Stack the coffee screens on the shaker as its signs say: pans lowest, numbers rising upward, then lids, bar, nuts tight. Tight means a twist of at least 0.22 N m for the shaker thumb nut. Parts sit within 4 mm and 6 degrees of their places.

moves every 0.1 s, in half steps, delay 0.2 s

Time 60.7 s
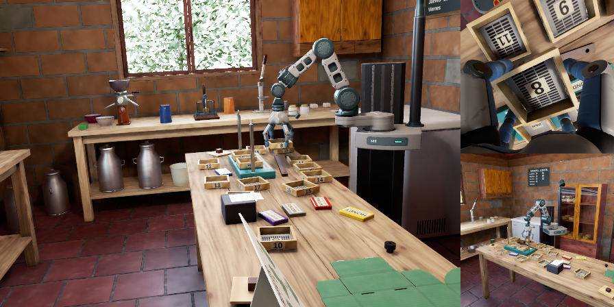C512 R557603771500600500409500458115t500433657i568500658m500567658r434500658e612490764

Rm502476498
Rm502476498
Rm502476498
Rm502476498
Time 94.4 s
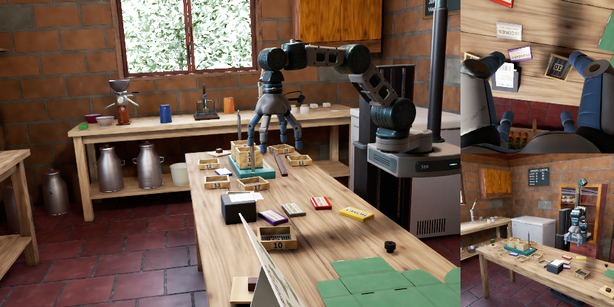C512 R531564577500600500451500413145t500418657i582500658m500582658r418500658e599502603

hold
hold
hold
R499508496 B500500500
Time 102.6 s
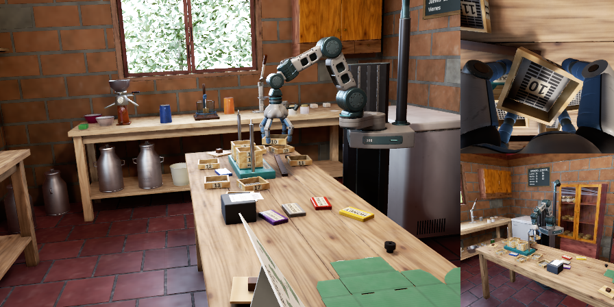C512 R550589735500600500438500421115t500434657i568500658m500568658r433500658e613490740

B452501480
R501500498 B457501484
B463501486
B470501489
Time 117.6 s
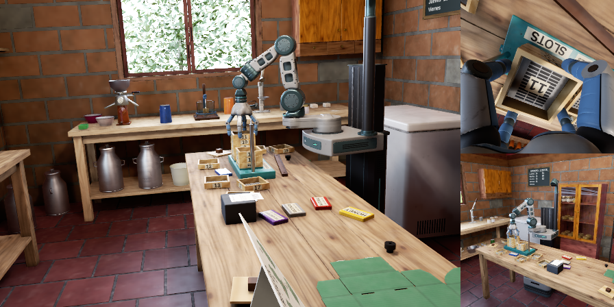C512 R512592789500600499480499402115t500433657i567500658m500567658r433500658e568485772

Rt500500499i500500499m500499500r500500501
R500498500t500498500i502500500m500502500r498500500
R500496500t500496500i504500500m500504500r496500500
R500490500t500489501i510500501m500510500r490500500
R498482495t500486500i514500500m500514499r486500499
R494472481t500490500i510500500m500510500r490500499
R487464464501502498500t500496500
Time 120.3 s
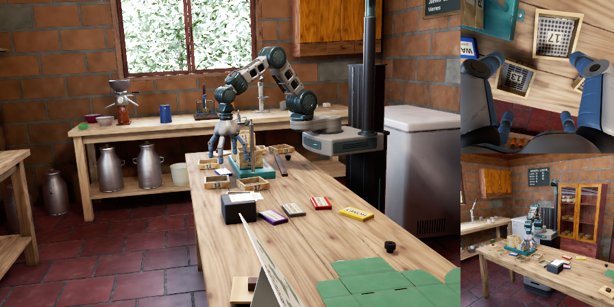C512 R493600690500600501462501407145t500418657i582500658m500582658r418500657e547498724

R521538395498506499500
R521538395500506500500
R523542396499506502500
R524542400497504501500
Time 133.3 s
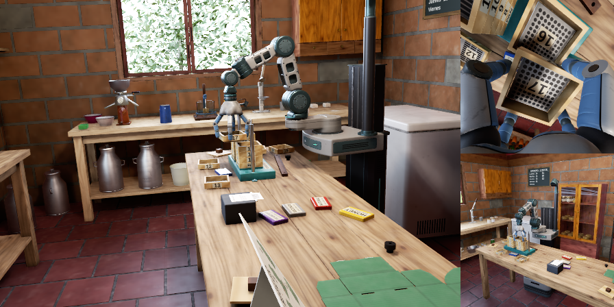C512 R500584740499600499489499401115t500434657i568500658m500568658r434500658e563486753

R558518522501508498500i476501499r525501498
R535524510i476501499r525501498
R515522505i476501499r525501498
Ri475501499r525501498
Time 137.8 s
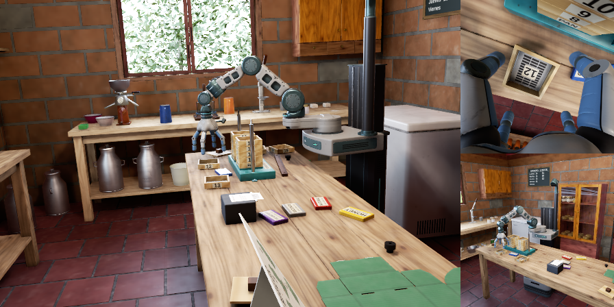C512 R466612787501600500469500405145t500418657i582500658m500582658r418500658e526508777

R498528506
hold
hold
hold
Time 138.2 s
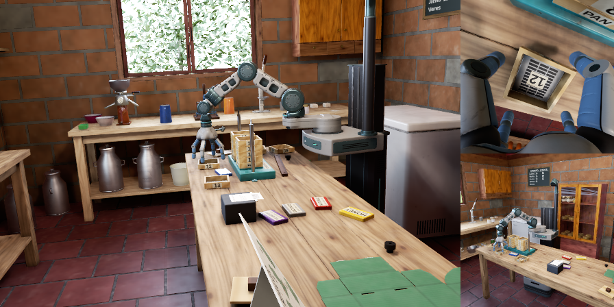C512 R465622791500600500469500405145t500418657i582500658m500582658r418500658e522514780

hold
R500522500t500506500i496500500m500495500r505500500
R500540500t500512500i489500500m500489500r511500500
R500540500t500512500m500489500
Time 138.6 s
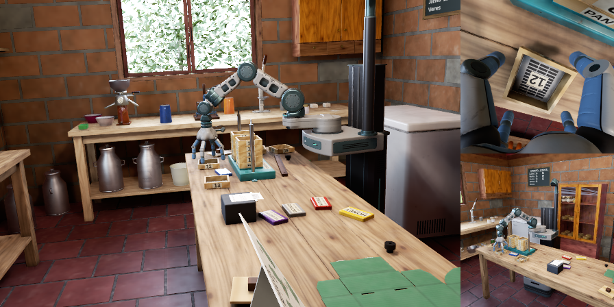C512 R465623790500600500469500405145t500418658i582500658m500582658r418500658e522514779

R500524500t500512500i490500500m500489500r510500500
R503512499t500505500i490500500m500490500r509500500
R500504500t500499500i497500500m500496500r504500500
Rt500501500i501500500m500499500r499500500
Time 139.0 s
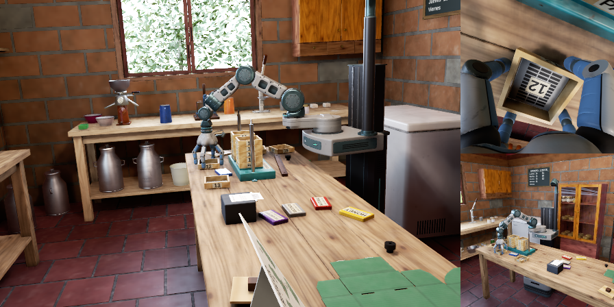C512 R465629790500600500469500405120t500432657i571500658m500571658r430500658e519518780

Rt500508500i492500500m500491500r508500500
Rt500515500i481500500m500480500r519500500
R500498500t500518499i473500498m500473498r526500498
R500496500i475500499m500474499
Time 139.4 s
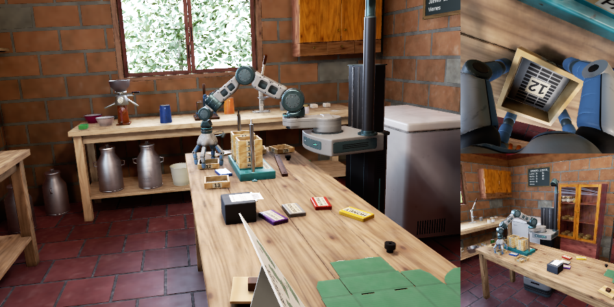C512 R465630790500600500469500405117t500433657i569500658m500569657r432500658e519518780

R500492500
R501486498
R503472499
R503454497
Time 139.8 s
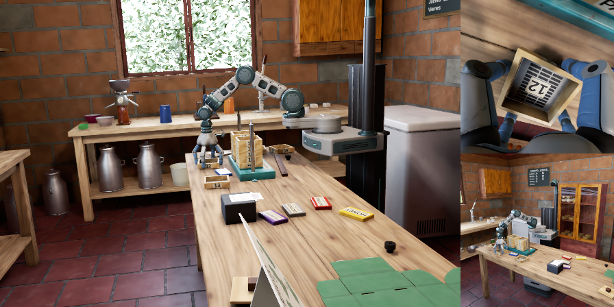C512 R465629791500600500469500405115t500434657i567500658m500568658r433500658e519517780

R506434496500498500500
R511416491500496500500
R517402489500494500500
R522394484500494500500
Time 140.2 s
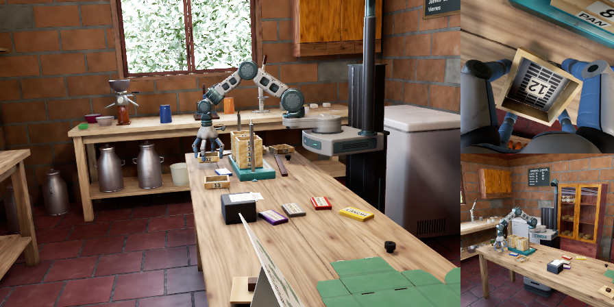C512 R466618790499600500470500405115t500434657i567500658m500568658r433500658e523512779

R529392484501494498500
R536394483499492497500
R548400485499492497500
R561408487
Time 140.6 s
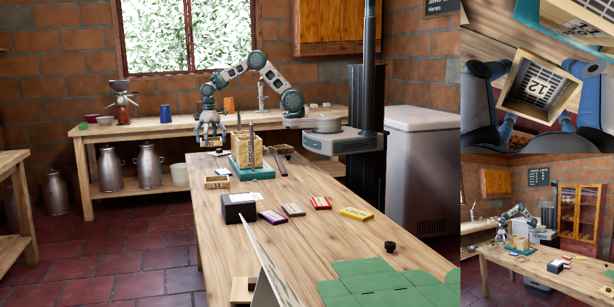C512 R471596787499600500474500403115t500434657i567500658m500568658r433500658e533500776

R578424489500496500500e586454479
R596444492i476501499r524501499
R606464500i476501499r524501499
R609482510i476501499r524501499
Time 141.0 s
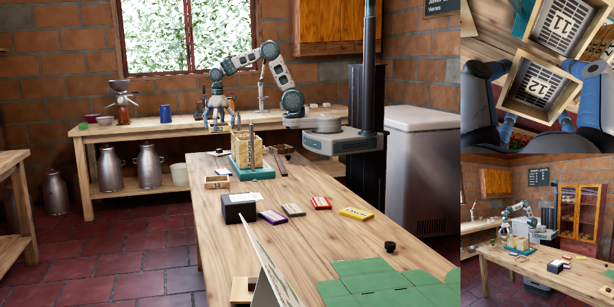C512 R484579784499600500478500402115t500434657i567500658m500568658r433500658e549490772

R599500519499498497500i476501499r524501499
R581516528499496496500i476502499r524502499
R556526528501496496500i476502499r524502499
R530530519501496498500i476502499r524502499
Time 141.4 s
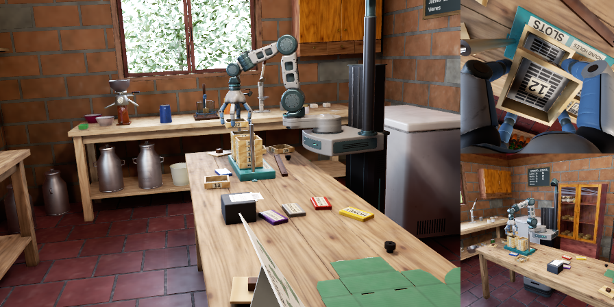C512 R506576786499600500479499402115t500434657i567500658m500568658r433500658e570484769

R514524507i476502499r524502499
R506512502i476502499r524502499
Ri476502499r524502499
R500500500i476502499r524502499
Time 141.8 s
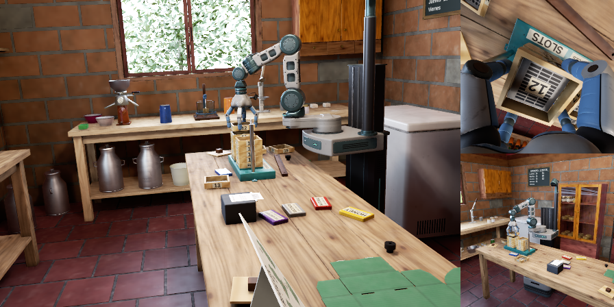C512 R512582789500600500481500402115t500434657i567500658m500568658r433500658e574484770

Ri476502499r524502499
Ri476502499r524502499
R497506501i476502499m501474499r524502499
R497512501i476502499m501474499r524502499
R499514502i476502499m501474499r524502499
R499512502i476503499m501474499r524502499
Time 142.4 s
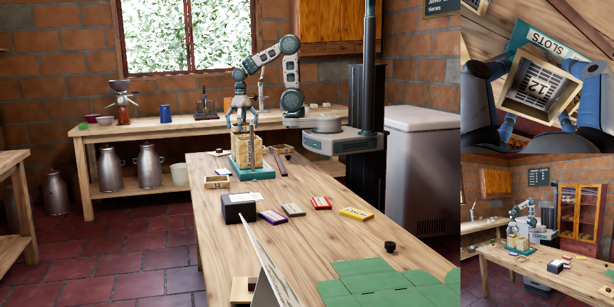C512 R511583789500600500481500402115t500434657i567500658m500568658r433500658e573484771

R500512500i476503499m501474499r524503499
R500510500i476503498r524503498
R500506500i476503498m501474498r524503498
Ri476503498m501474498r524503498
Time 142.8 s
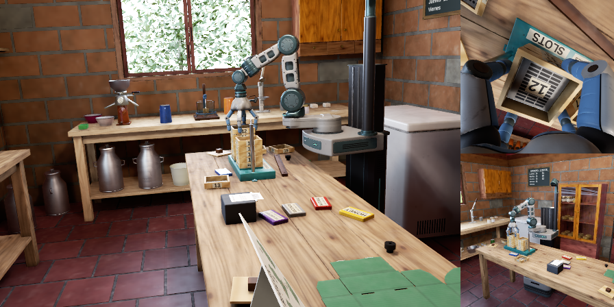C512 R511586789500600500481500402115t500434657i567500658m500568658r433500658e572484771

Ri476503499m501474499r524503499
Ri476503499m501474499r524503499
Ri476503499m501474499r524503499
Rt500508500i488502500m500487500r512502500
R500498500t500499500i500500499m500500499r500500499
Rt500498500i502500500m500502500r498500500
Rt500496500i504500500m500504500r496500500
R500494500t500489500i510500500m500510500r490500500
R500488500500502500500t500485500i513500500m500513500r487500500
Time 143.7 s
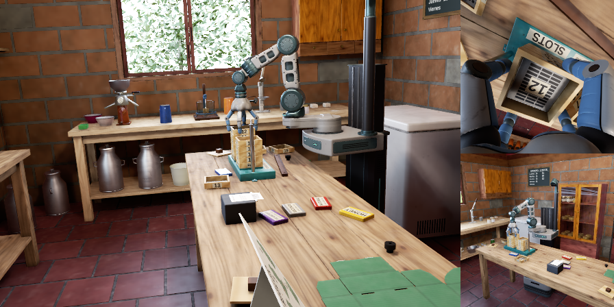C512 R511586789500600500481500402119t500432657i569500657m500570657r431500657e571484771

R502476505t500489500i510500500m500509500r490500500
R504462512
R511450529500502500500
R519444549500504500500
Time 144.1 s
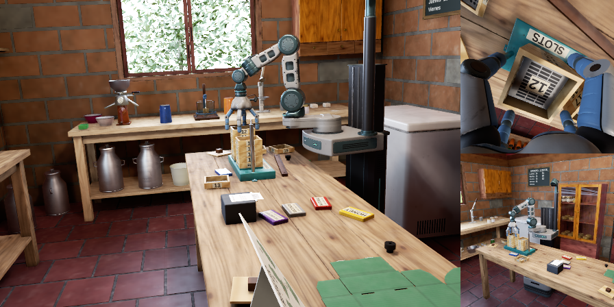C512 R512583789500600500480500402144t500418657i580500658m500581658r420500658e573484771

R525448570500506500500
R530458586500508500500
R530478597501508498500
R529502601501508498500
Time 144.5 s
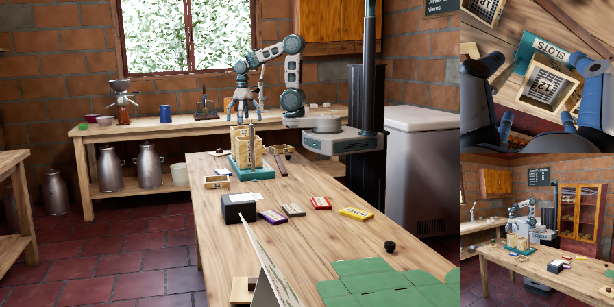C512 R515573799499600500478500402145t500418657i582500658m500582658r418500658e579484772

R528528598501508498500t500501500
R523548594500508500500
R521562587500506500500
R519570580500504500500
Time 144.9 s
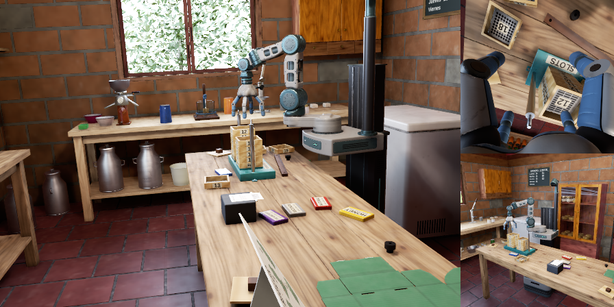C512 R522572819500600500472500404145t500418657i582500658m500582658r418500658e578484780

R517576575502504501500
R516580571502504501500
R517582569502504501500
R515584567502504501500
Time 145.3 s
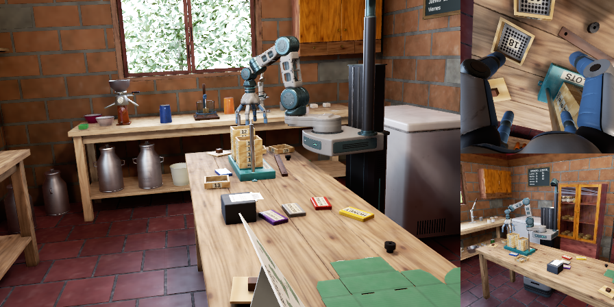C512 R526586836500600499469499405144t500419657i582500658m500582658r418500658e572485794

R514586564502504501500
R513586561
R513580555502504501500
R510572544
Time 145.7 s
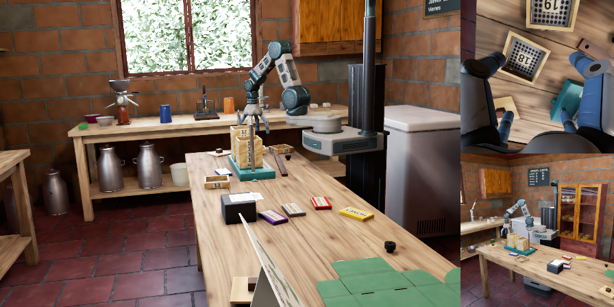C512 R530604850500600499466499406144t500419657i582500658m500582658r418500658e565490810

R505560529
R501546515
R501528504
R500512500
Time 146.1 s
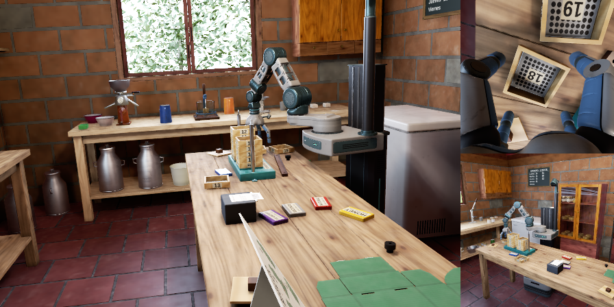C512 R532619860500600499465499406144t500419657i582500658m500582658r418500658e560498823

hold
hold
hold
R501520498t500512500i489500500m500488500r511500500
R501540498
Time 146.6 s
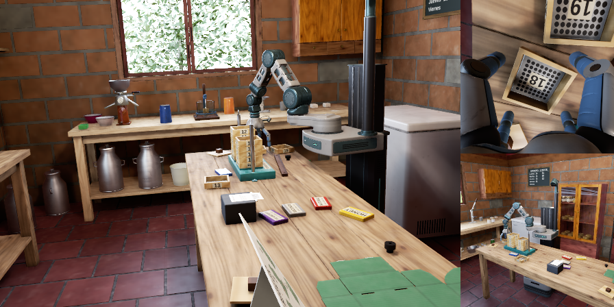C512 R532623861500600500465500406144t500419657i582500658m500582658r418500658e558500826

R500540500t500512500i489500500m500489500r511500500
R499524502t500505500i489500500m500490500r510500500
R500510500t500505500i496500500m500495500r504500500
Rt500499500i496500500m500501500r499500500
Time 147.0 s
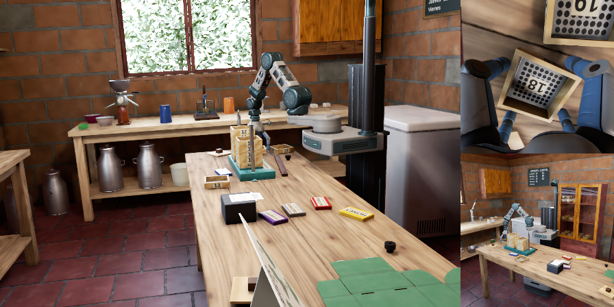C512 R532629860500600500465500406122t500430657i572500658m500571658r428500658e556503828

Rt500506500i493500500m500492500r508500500
Rt500513500i482500500m500481500r518500500
Rt500519500i474500499m500472499r527500499
hold
R500496500t500517499
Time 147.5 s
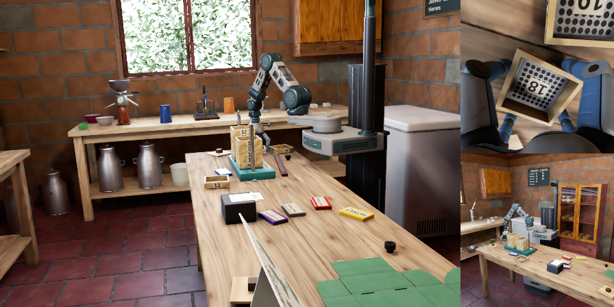C512 R532630860500600500465500406116t500433657i567500658m500568657r432500658e556504829

R500492500
R501486498
R501474496
R501458490
R505438480500502500500
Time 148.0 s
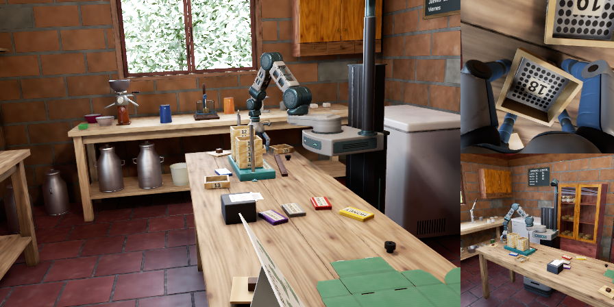C512 R532628860500600500465500406115t500434657i567500658m500568658r433500658e556503828

R507420467
R509410455500502500500
R511406444500504500500
R512406439
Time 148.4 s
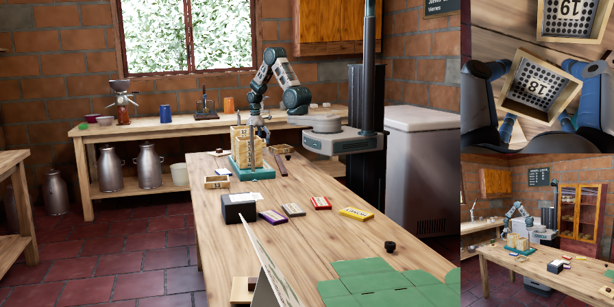C512 R533616856500600500464500407115t500434657i567500658m500568658r433500658e561495820

R512406434498504499500
R511410430e551476401
R511414425498502499500
R506418420
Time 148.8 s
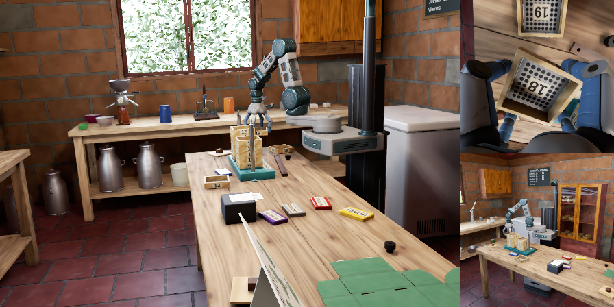C512 R535597844499600501462500408115t500434657i567500658m500568658r433500658e572486801

R506422415
R501432410
R496444401499498497500
R487456396499494497500
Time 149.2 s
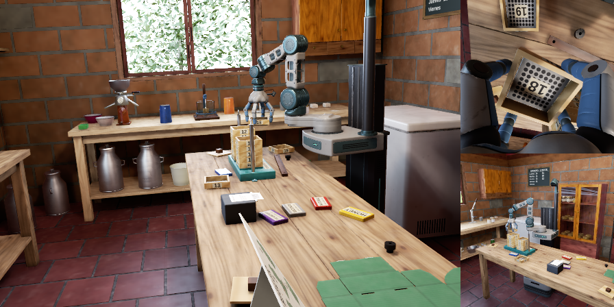C512 R537580828499600501461500408115t500434657i567500658m500568658r433500658e583484780

R480468392498492499500
R474480390498492499500
R470490388498490499500
R466498389498490499500
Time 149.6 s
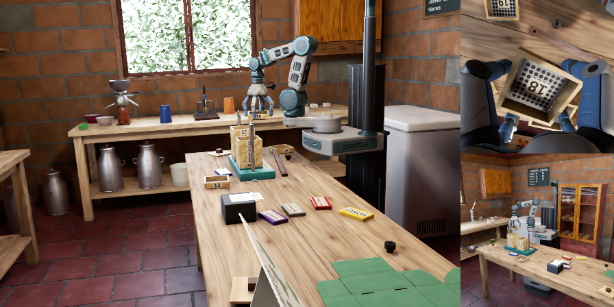C512 R534570807499600501463501407115t500434657i567500658m500568658r433500658e592487766

R465504391498490499500
R467508392498490499500
R470514390498488499500
R472520391497488501500
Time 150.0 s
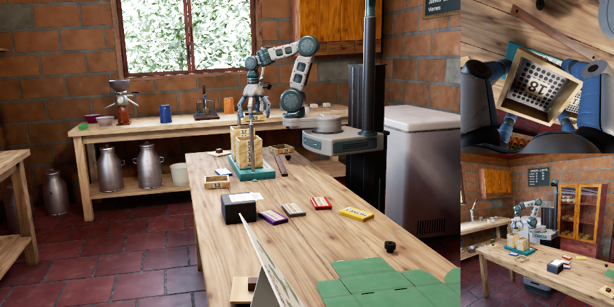C512 R527569784500600501470501405115t500434657i567500658m500568658r433500658e594487761

R475526394497490501500
R478530404499492502500
R480534417499492502500
R487534440497494501500
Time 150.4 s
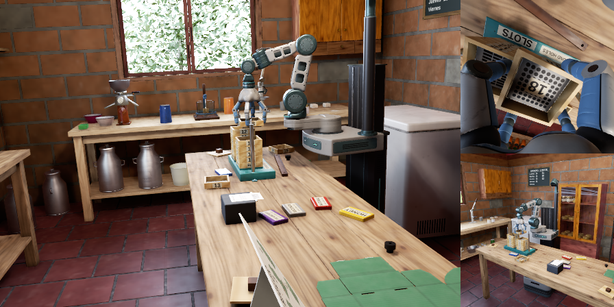C512 R521573762500600500477500403115t500434657i567500658m500568658r433500658e589485758

R493532466498496499500
R496524486
hold
R500502500
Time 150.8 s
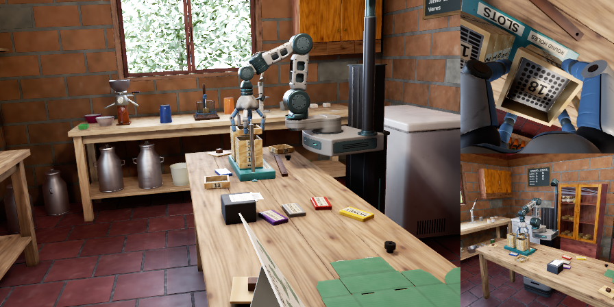C512 R518580749500600500481500402115t500434657i567500658m500568658r433500658e582484755

R499498502499500502500
hold
R500500500
R502508501
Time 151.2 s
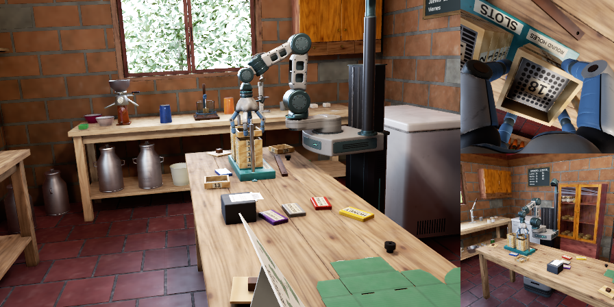C512 R517582748500600500481500402115t500434657i567500658m500568658r433500658e582484754

R501514503
R499514502
R500512500500502500500
R500512500
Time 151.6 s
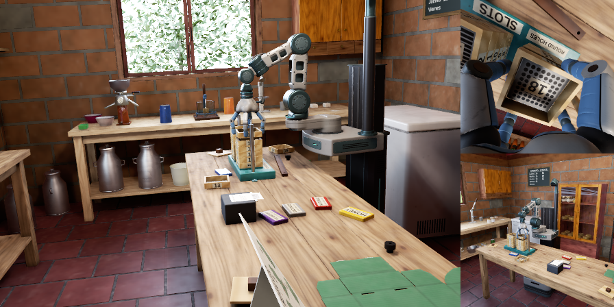C512 R517583748500600500481500402115t500434657i567500658m500568658r433500658e581484754

R500510500
R500506500
hold
hold
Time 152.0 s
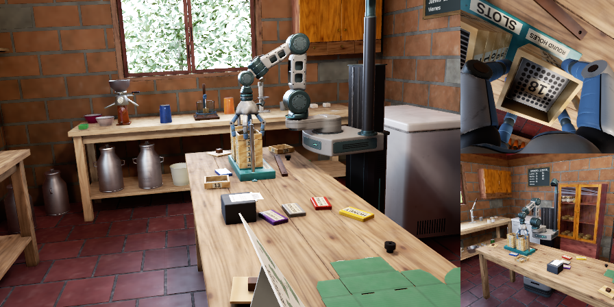C512 R517586748500600500480500402115t500434657i567500658m500568658r433500658e579484754

Rt500508500i488500500m500487500r513500500
Rt500501500i501500500m500501500r501500500
R500498500t500498500i502500500m500502500r498500500
R500496500t500496500i504500500m500504500r496500500
R499490502t500489500i510500500m500510500r490500500
R501482504500498500500t500485500i514500500m500514500r485500500
R504466512t500489500i511500500m500510500r490500500
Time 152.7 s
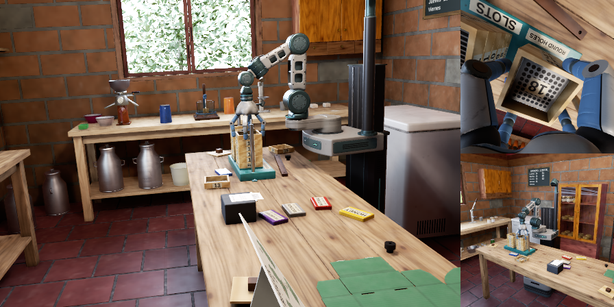C512 R517586748500600500480500402120t500431657i569500658m500570658r430500658e579484754

R508454526500496500500t500495500e535504503
R514448551500492500500i501500500
R520454577500488500500
R523468599500486500500
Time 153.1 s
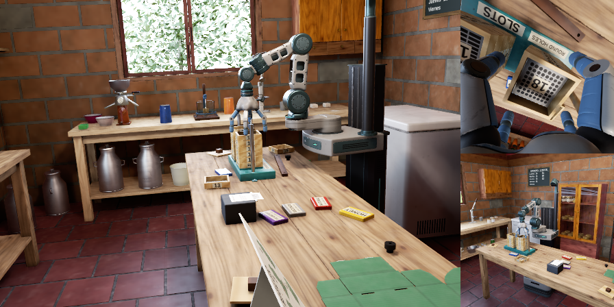C512 R518579751500600500482500402145t500418657i582500658m500582658r418500658e584485755

R524482610501484498500
R526494610501486498500
R525504612503488499500
R530510612503490499500
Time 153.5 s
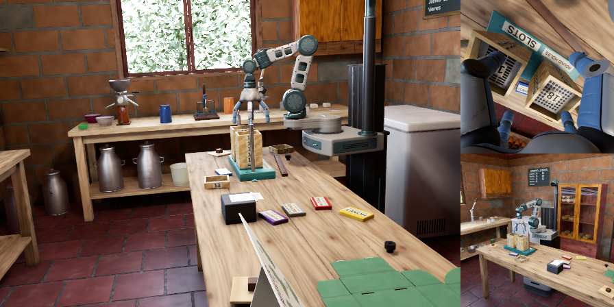C512 R523572769499600499492499400146t500418657i582500658m500582658r418500658e592486760

R533516608
R538520606500498500500
R542526605
R545530602502506501500
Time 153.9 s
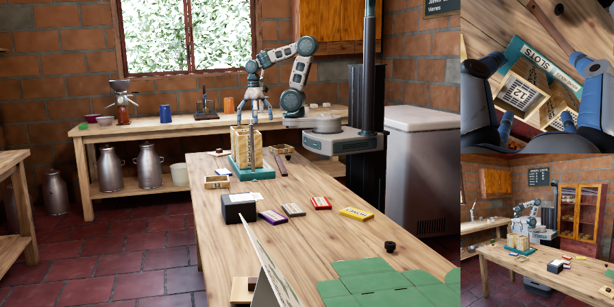C512 R530574792500600500499500400146t500418657i582500658m500582658r418500658e593487766

R549536597503514499500
R551544591503520499500
R552550590502526501500
R553554586502532501500
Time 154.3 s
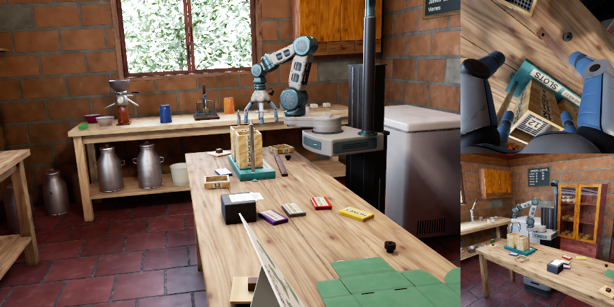C512 R539580813500600499495499400146t500418657i582500658m500582658r418500658e592486773

R554558582502536501500
R550560576502538501500
R548560571501538498500
R545560566501540498500
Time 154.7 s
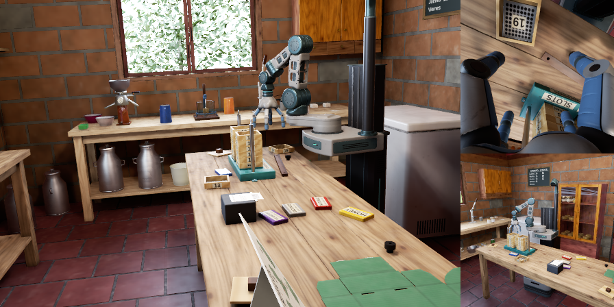C512 R551592831500600499474499403146t500418657i582500658m500582658r418500658e587485785

R544560564502540501500
R542562563502540501500
R541564560502538501500
R535564552502534501500
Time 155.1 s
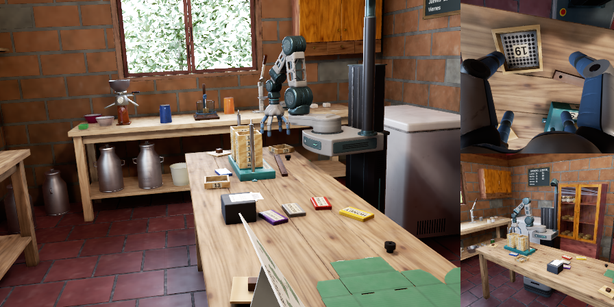C512 R561604845500600499449499414146t500418657i582500658m500582658r418500658e582485803

R530560542502530501500
R518550527503520499500
R510536514503510499500
R502520505
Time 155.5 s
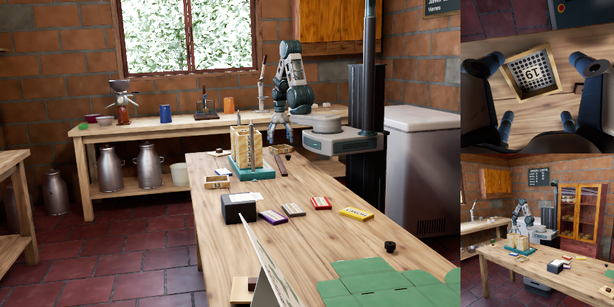C512 R569618856499600499429499430146t500418657i582500658m500582658r418500658e581490822

hold
hold
R498498499500500500500
hold
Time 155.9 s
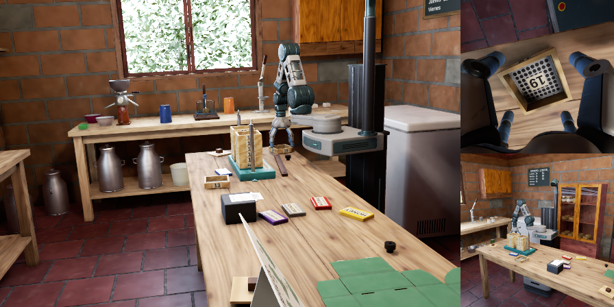C512 R570623858500600500426500433146t500418657i582500658m500582658r418500658e580493828

hold
R500520500t500512500i489500499m500489499r511500499
R500540500
R500540500t500512500i489500500m500489500r511500500
